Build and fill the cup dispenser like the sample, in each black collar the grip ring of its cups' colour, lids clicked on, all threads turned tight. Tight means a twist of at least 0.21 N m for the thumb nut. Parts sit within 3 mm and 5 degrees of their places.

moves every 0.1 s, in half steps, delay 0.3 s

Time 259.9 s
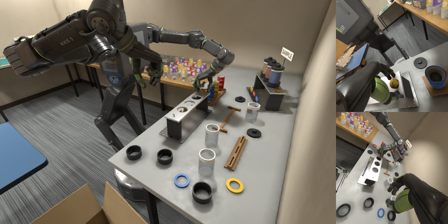C531 R481550383500600501580500560018t515530624i524563625m506563625r490540566l479539560e394525381 L544605481500600500595501468040t515481625i524426626m506426626r490460566l478461559e541545538

L500498503499452498500
L500498503499432498500e509500560
L498498504498422501500
L501498504498424501500
L500498503498452501500
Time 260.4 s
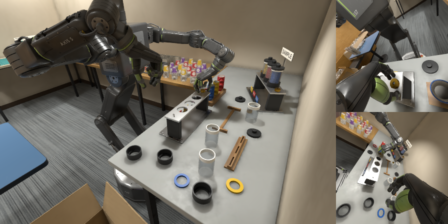C531 R481550383500600501580500560018t515530624i524563625m506563625r490540566l479539560e394526381 L544605481500600501600500508040t515481625i524426626m506426626r490460566l478461559e543546548

hold
hold
hold
Lt500495500i500506500m500506500
hold
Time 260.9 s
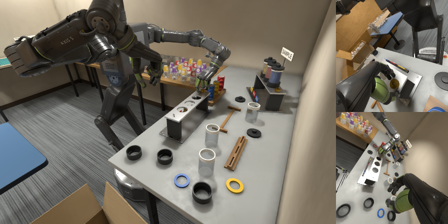C531 R481550383500600500580500560018t515530624i524563625m506563625r490540566l479539560e394526381 L544605481500600500590500543040t515481625i524426626m506426626r490460566l478461559e543547558

Lt500495500i500506500m500506500
Lt500495500i500507500m500506500
Lt500495500i500506500m500506500
Lt500495500i499502500m500506500
Lt500500499i499501499m500506499
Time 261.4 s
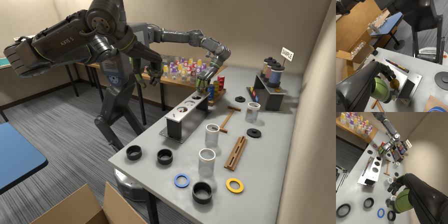C531 R481550383500600500580500560018t515530624i524563625m506563625r490540566l479539560e394526381 L544605481499600500591501542027t515475625i524433626m506433626r490460566l478461559e543547558

Lt500490498i499508498m500504498
Lt502475491i498516495m500511494r500500498l501500498
Lt503468488i498518494m500514493r500500497
Ll501499497
Li497518494r500500497
L498496504t503471489r500500497l501500498
Ll500500498
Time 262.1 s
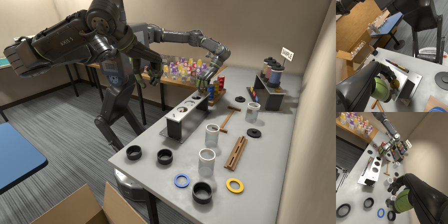C531 R481550383500600501580500560018t515530624i524563625m506563625r490540566l479539560e394526381 L544605481499600500591501542021t515472624i525435626m507437625r490460563l479461557e543547558

L498496504500502500500t503470489r500500497l500500498
L498498504500520500500t504469488m499514493l500500498
L498498504500538500500t504467487i496519494m499515493r500499497l500499498e499494462
L498498504500546500500t504463484i496521492m499517492l500499498
L498498504500548500500t503460481i496523491m499518491r500499498
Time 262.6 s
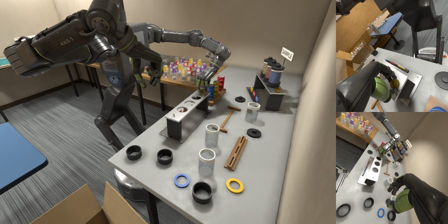C531 R481550383500600501580500560018t515530624i524563625m506563625r490540566l479539560e394526381 L544605481499600500592501540021t515472624i525435626m507437625r490460560l479460554e543547558

L498498504500550500500i496524490r500499498l500499499
L498496507502550499500t498461481l500499499
L498496510502550499500r499499499
L499496511500550500500t493461481m499515492r499498499e494488455
L500496510500552500500
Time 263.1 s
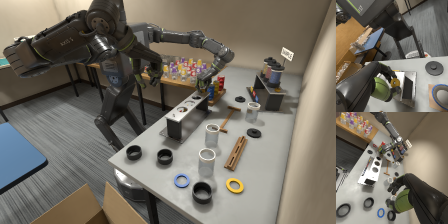C531 R481550383500600501580500560018t515530624i524563625m506563625r490540566l479539560e394526381 L544605480500600500600500495018t525471624i527435626m507440624r490458556l478459551e543546544

L502494512502548499500t488462482i493525490m499512494
L502494512502532499500t485463482
hold
Lt489463482i496529489
hold
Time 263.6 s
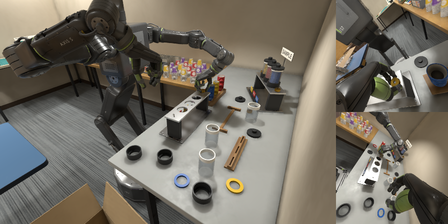C531 R481550383500600501580500560018t515530624i524563625m506563625r490540566l479539560e394526381 L544605480499600499591500459016t527469623i525433626m505443624r490457556l478458551e541545536

Lt496472489i498523492m501508495
Lt497490497i501508498m501503498
Lt501501500i501499500m500499500
Lt500503500i499497500m500496500
Lt500504500i499495500m500494500
Lt495510500i499490499m501483500r500502504l501502503
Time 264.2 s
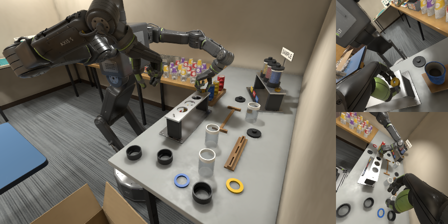C531 R481550383500600501580500560018t515530624i524563625m506563625r490540566l479539560e394526381 L544605480499600500590500456017t523470624i524432627m504443624r490457556l478458551e541544535

Lt493510500i500495499m501483500l500501503
Lt494506500i501499499m502484500r500502507l501502506
Lt496501500i501503499m502496500r500500504l500501503
Lm501503500r500500502
Lr500500502l500500502
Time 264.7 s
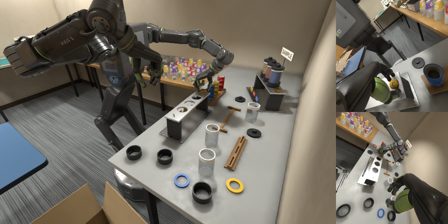C531 R481550384500600500580500560018t515530624i524563625m506563625r490540566l479539560e394525381 L544604481500600500590500456039t520480624i523423626m505428625r490459559l478460553e541544536

hold
Lr500500502
Lt499500500r500500502l501500502
hold
hold
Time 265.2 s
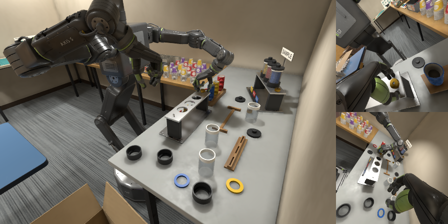C531 R481550383500600501580500560018t515530624i524563625m506563625r490540566l479539560e394526381 L544605481500600500590500456040t516481624i523426625m506426625r490459564l478461558e541544535

Lr500501501
hold
L497498503
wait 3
L498498504500488500500
L498498504500478500500
L500498503500474500500
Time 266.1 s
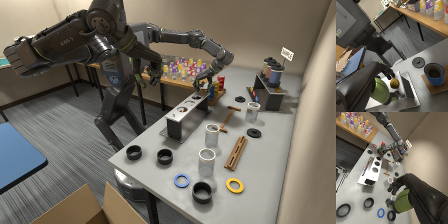C531 R481550383500600501580500560018t515530624i524563625m506563625r490540566l479539560e394526381 L544605481500600500590500456040t515481624i523426625m506426625r490460566l479461560e541544535

L500498503500474500500
L498498504500474500500
L497498503500470500500
L498498501500452500500e505500540
L500498503499430498500
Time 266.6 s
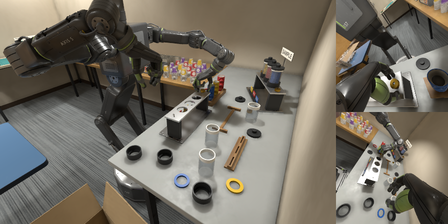C531 R481550383500600501580500560018t515530624i524563625m506563625r490540566l479539560e394526381 L544605481500600501597500475040t515481624i524426625m506426625r490460566l479461560e542546540

L501498504497420500500
L501498504498426501500e504500567
L500498503498454501500
L498496501500484500500
L498498501500498500500
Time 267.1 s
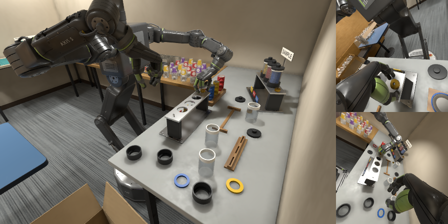C531 R481550383500600501580500560018t515530624i524563625m506563625r490540566l479539560e394526381 L544605481500600500595500530040t515481624i524426625m506426625r490460566l479461560e543546556

hold
Lt500495500i500504500m500504500
hold
L498498504m500504500
Lt500496500i500504500m500504500
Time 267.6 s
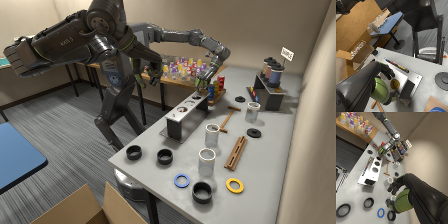C531 R481550383500600501580500560018t515530624i524563625m506563625r490540566l479539560e394526381 L544604481500600500590500543040t515481624i524426625m506426625r490460566l479461560e543546558

Lm500504500
Lt500496500i500503500m500504500
Lt500501500i500504500m500504500
Lm500504500
Li500504501m500504501
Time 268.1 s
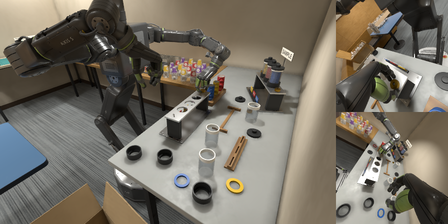C531 R481550383500600501580500560018t515530624i524563625m506563625r490540566l479539560e394526381 L544604481500600500590500543028t515475624i524432625m506432625r490460566l479461560e543546558

Li500498500m500504500
Lt501492499i500503499m500502499
Lt502476493i499510496m500509495r500500497l500500498
Lt504464486i498517494m499515492
Lt503472490i498514496m499513494r500500497l501500497
Lt503472490i498515496m499514494r500500497l501499497
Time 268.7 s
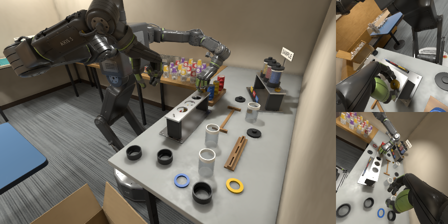C531 R481550383500600501580500560018t515530624i524563625m506563625r490540566l479539560e394526381 L544604481500600500590500543023t515474624i524435625m506437625r490460566l479461559e543546558

Lr500500497
Lr500500497l500500498
Li497514495r500500497l500500498
L500498503500504500500
L498498501500520500500r500499497l500499498
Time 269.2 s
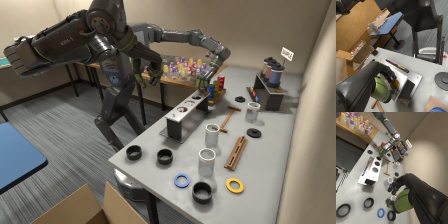C531 R481550383500600501580500560018t515530624i524563625m506563625r490540566l479539560e394526381 L544605481500600500590500543021t515473624i525436625m505438625r490460561l479460555e543546558

L498498501500536500500
L498498501500546500500
L497498503500548500500t502468487i497516494m500513494r500499499l500499498
L498498504499548498500t500465485i497519493m500514493
L497498505500548500500t498461482i497521491m500515492r500499499
L497498505500550500500t495462482i497522491r500499499e493492454
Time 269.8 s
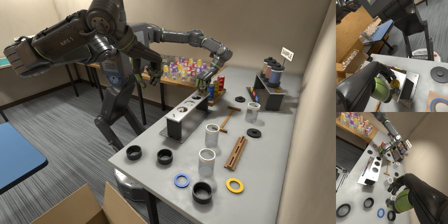C531 R481550383500600501580500560018t515530624i524563625m506563625r490540566l479539560e394526381 L544605480499600500598500521020t518473624i524436625m505439624r490459557l478459553e543546551

L498498507500550500500r500499499
L498498507502550499500t491463483i497523491m502512493r499498499
L498496507502546499500t488464483
L499496508502530499500t485465483i498525490m502510494
hold
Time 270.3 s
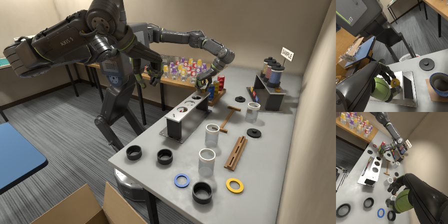C531 R481550383500600501580500560018t515530624i524563625m506563625r490540566l479539560e394526381 L544605480499600499596501472016t527470623i522434625m503443623r490458556l478458551e541545538

Lt489464483m500508496
Lt512472487i498524492m499510496
Lt511484493
Lt510495499i500511496m500507497r500501502l500501501
L514500504t509515506i501497500m502494500r501503506l501501503
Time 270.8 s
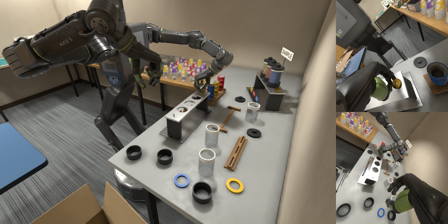C531 R480550383500600501580500560018t515530624i524563625m506563625r490540566l479539560e394525381 L542604480499600500589501455000t507450615i522438624m506445622r489457556l478458551e541545535

Lt507530508i502487500m503484501r500502509l501502507
Lt507535509i501486501m502484502r500502507l501501505
Lt509539508i501488500m501488501l500501502
Lt513541507i500495500r500500502l500500502
L506508508500498500500t514531502i500499500
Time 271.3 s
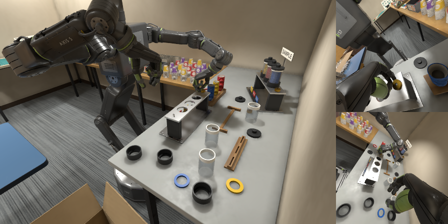C531 R480550383500600501580500560018t515530624i524563625m506563625r490540566l479539560e395525381 L542604480499600500589501455004t507453617i523433625m505434624r490459563l479460556e541545535

Lt502503500i500501500
Lt497490500l500500501
Lt495486500i500501500
Lt497491500
hold
